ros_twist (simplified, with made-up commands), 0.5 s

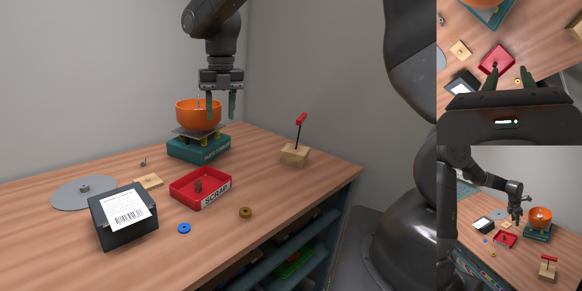R 520 -167 210, 0 0 -100, -71 -70 0, 47. Base. Camera 183 348 402, 50 -76 -42, -83 -56 0

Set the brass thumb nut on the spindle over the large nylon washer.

twist: {linear: {x: -0.164, y: 0.112, z: -0.137}, angular: {x: 0.00, y: 0.00, z: 0.00}}
gripper: {position: 0.047}
cmd_vel: {linear: {x: 0.000, y: 0.000}, angular: {z: 0.000}}
